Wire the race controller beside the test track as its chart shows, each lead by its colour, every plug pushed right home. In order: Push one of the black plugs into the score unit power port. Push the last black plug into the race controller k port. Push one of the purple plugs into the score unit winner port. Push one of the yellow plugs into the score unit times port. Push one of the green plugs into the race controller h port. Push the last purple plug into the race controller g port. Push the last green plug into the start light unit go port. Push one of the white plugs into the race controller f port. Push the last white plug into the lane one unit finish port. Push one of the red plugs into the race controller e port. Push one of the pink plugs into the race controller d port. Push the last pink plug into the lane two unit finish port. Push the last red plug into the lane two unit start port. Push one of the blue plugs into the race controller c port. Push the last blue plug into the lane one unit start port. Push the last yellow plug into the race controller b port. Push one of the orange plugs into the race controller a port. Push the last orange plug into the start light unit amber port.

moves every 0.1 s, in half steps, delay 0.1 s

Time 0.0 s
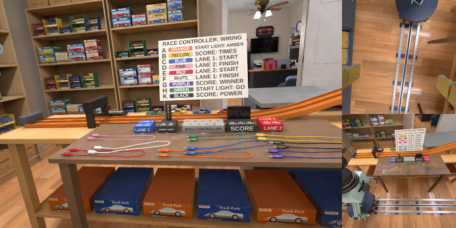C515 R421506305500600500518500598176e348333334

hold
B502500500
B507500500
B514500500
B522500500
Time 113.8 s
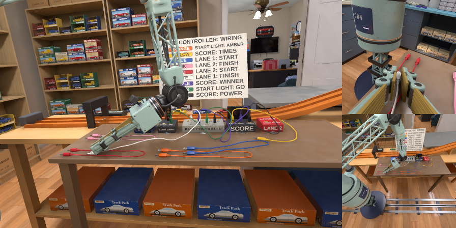C515 R429573415415547477475501597011e477419422

R498468505488490484500
R498452510482484475500
R500434520478480466500
R507426525475480461500
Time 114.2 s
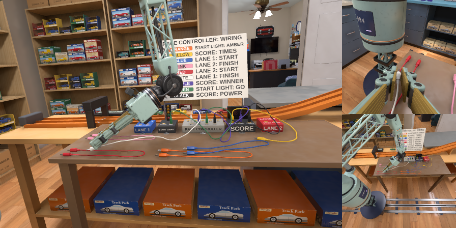C515 R429567416422554469470511595011e469408427

R514424535480480456500
R520428544483482453500
R525434550486484451500
R530442555490488450500
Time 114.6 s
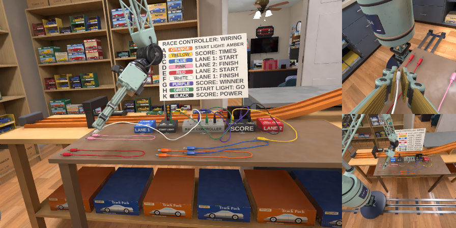C515 R432552423448570451465535587011e443382437

R536452558494492448500
R538460559497494446500
R540468563502498446500
R541472565506500447500
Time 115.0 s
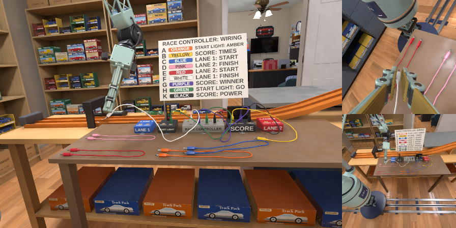C515 R439541436480581445477550583011e421367441

R545478565511504447500
R545482565515506447500
R548488566520508449500
R551490567524512452500
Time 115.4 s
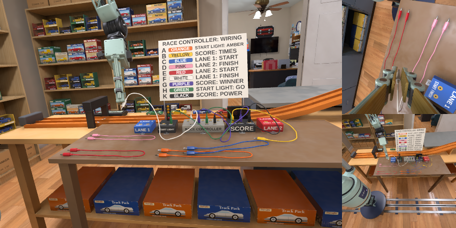C515 R448536450511587451500549587011e406360443

R551496567528514456500
R549504563533516461500
R543522555533518467500
R535542543532518474500
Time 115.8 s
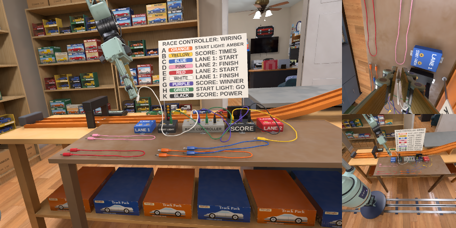C515 R459535464534587465523528593011e400358444

R523554527528518480500
R510554508525516486500
R503540501517510494500
R501524497510506498500
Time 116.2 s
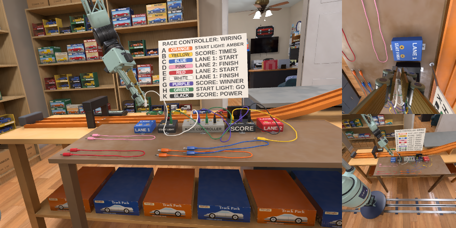C515 R464544471543587477539505592011e403363449

R499510498504504500500
hold
hold
hold
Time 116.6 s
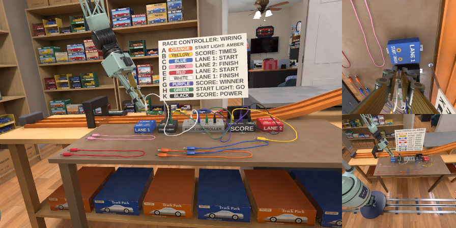C515 R463548471543588480542500591011e404364450

R502512499
R502528499499500498500
R502546499
R499554498500500496500
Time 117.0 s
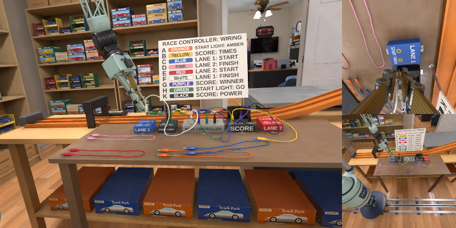C515 R464551471543588480542500591011e405366452

R500544500
R498530501
R499518498
R501516497
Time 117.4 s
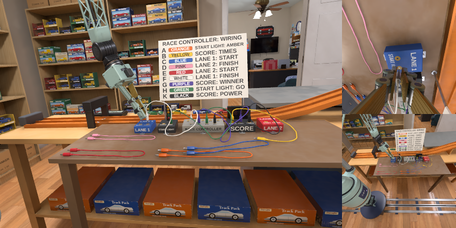C515 R464560471545587480542500591011e408374458

R499514498
R499514498
R499518498
R499520498
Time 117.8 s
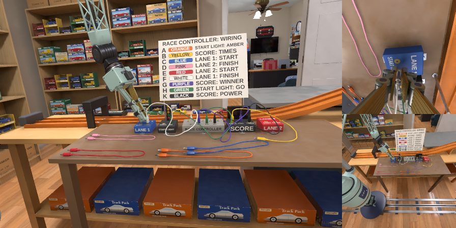C515 R464563471545587480541499591011e409376459

R499522498
R501518497
R501518497
hold
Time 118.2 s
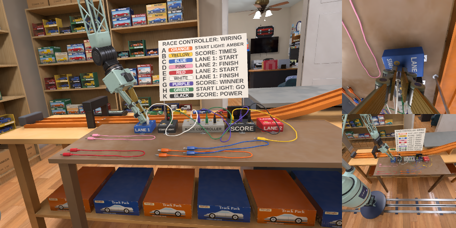C515 R464564471547586480541499591011e409378461

hold
R499508498
R499502498503500505510
R499500498502500504509
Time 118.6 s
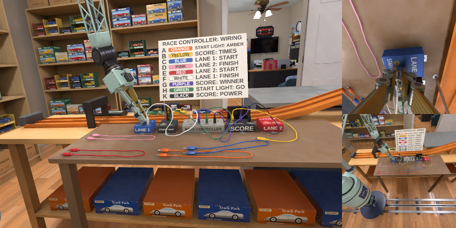C515 R464564471546586480542499591011e408378461

hold
R499500498
hold
R500494500498498501500
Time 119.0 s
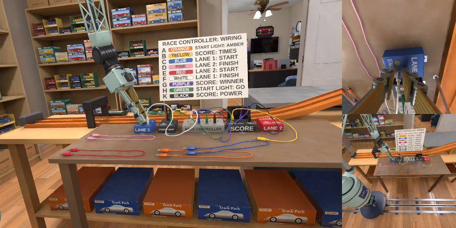C515 R464564471545587480542499591020e409377460

R498486501495496503500
R495468503491494504500
R491452504487492506500
R486432504484488509500
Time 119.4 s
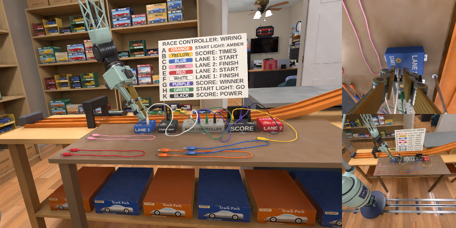C515 R463559471544587478538504592020e408375459

R482420499482486513500
R475418489482488517500
R468424477481490522500
R459442459483492530500
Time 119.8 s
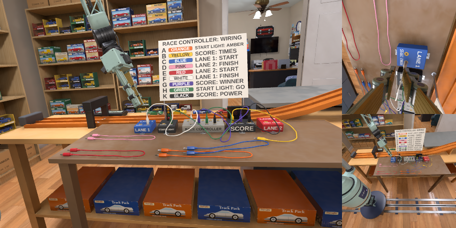C515 R458543470538588471527519594020e401363451

R451460446482492537500
R444478440484492542500
R439490440486494546500
R437498439490496551500
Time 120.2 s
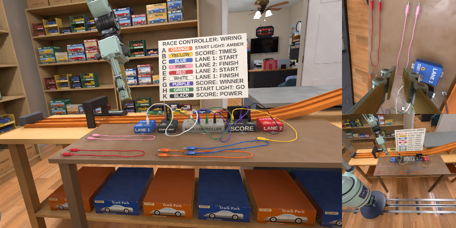C515 R447535459517592464513534593020e401355441

R437504443494496553500
R435508444499498555500
R434510442504502556500
R436516442508506556500
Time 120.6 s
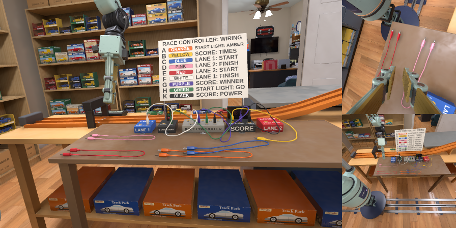C515 R433535446485591461495538592020e409355435

R438522443511508557500
R442532445514512555500
R444540446515516552500
R447550447514520551500
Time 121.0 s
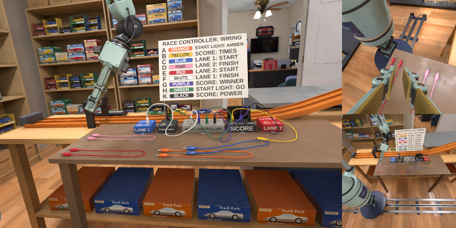C515 R420541434450581471488526596020e426361429

R454560453515522548500
R465566461517524543500
R474566468518524538500
R485564476517524532500
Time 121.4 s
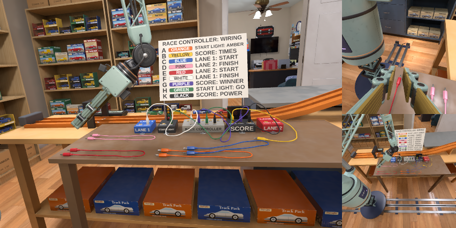C515 R412553425423562490496512599020e453382422

R492560484518524525500
R497546488514520516500
R499528494509514509500
R499512498505506502500
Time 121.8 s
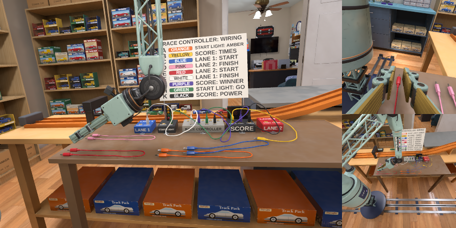C515 R410565422412547509511502599020e475405412

hold
R500500500499500498500
hold
hold
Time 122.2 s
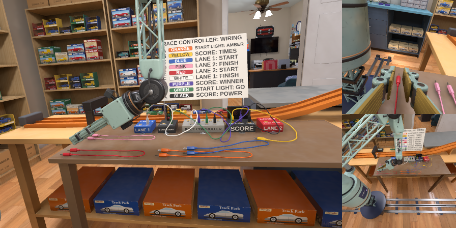C515 R410565422412547511512500599020e478408410

R497504499
R494510501
R490518502
R486524504
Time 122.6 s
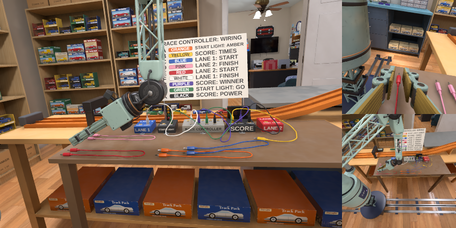C515 R409567422412547511512500599020e478409410

R486526504
R491524504
R496520502
R498514501
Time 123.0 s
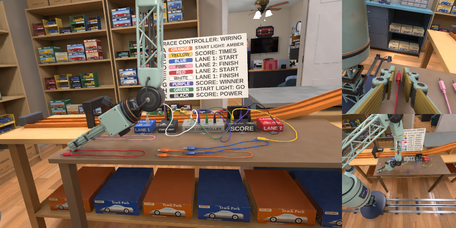C515 R407572423412547510512500599020e480414413

hold
hold
R500500500499500498480
hold
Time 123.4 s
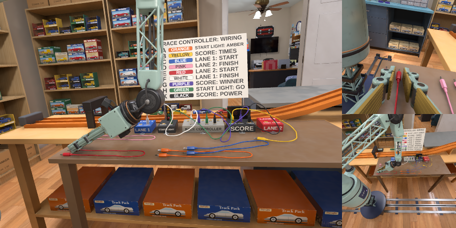C515 R407573423412547511512500599020e480416414

hold
hold
hold
hold
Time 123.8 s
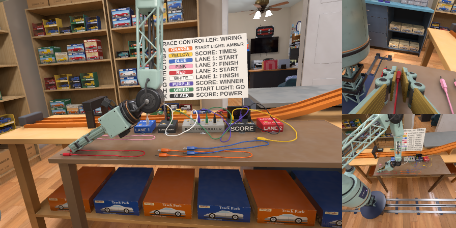C515 R407574423413547510512500599011e480415414

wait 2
R500494500501500497500
R500484500500498496500
R503462501500494487500
R505442502500492480500
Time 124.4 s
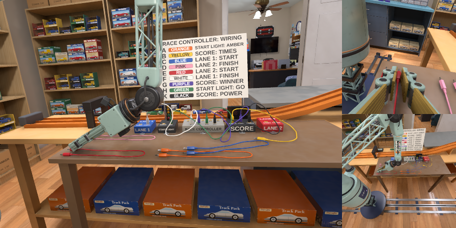C515 R407572423413549510512500599011e479413414

R513430505502492475500
R521428508504492474500
R527430510503494477500
R541432512504496474500
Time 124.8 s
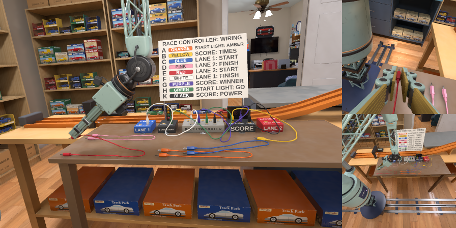C515 R410558424423564507506496600011e463387412

R559436513505496472500
R573438515505496467500
R592450519505498463500
R612458519505500458500
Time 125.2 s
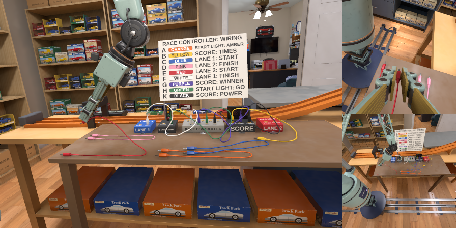C515 R422544427439579508502492600011e445363405

R626470521501500455500
R631478521499500454500
R632486523498500453500
R633490520495498452500
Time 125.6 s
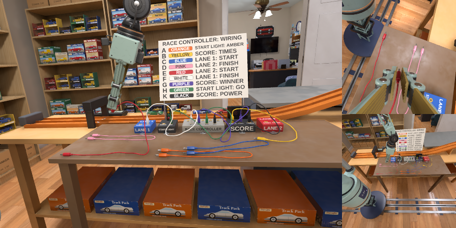C515 R447536432465593509499490599011e432351399

R634492522495498452500
R633496525493500452500
R632498523493500457500
R633500525492500459500
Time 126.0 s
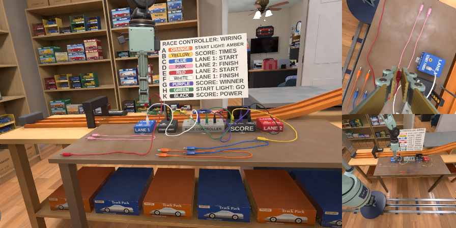C515 R476534436495600507495493600011e428348400

R633502525492502464500
R631500530494502468500
R632498534495500469500
R631500536495500469500
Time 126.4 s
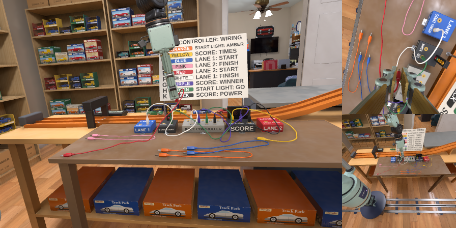C515 R504533443518598502495499600011e432353406

R626504548495500469500
R622506559497500469500
R608522567499498470500
R589540569500494471500
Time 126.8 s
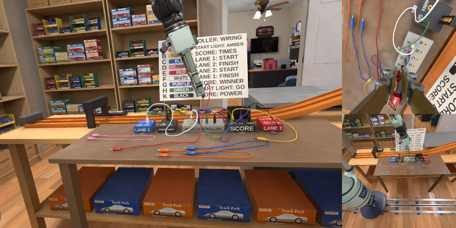C515 R530534453535594499495503600011e439362414

R561554551503494479500
R533556529505494487500
R514544511506496493500
R504530505
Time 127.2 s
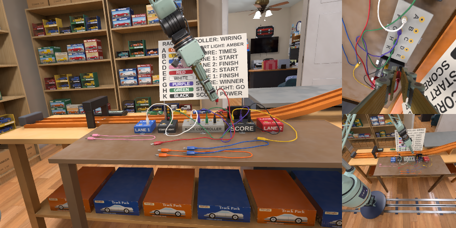C515 R544543464547588501492503600011e446374423

R500514500502498499500
hold
hold
R499502498
